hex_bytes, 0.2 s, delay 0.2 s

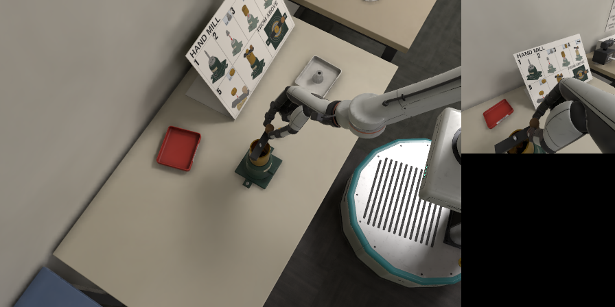R 75 1128 503, -61 76 -24, -27 10 96, 6, tips 22 45 177, 24 83 178, 9 61 95, -14 58 84, -30 58 76. Camera 2119, -3 94 35, 100 3 0

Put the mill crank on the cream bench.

83D7E17CC7787667B7FFF80080080080080080080180C7F47F48047F57FC8077EC
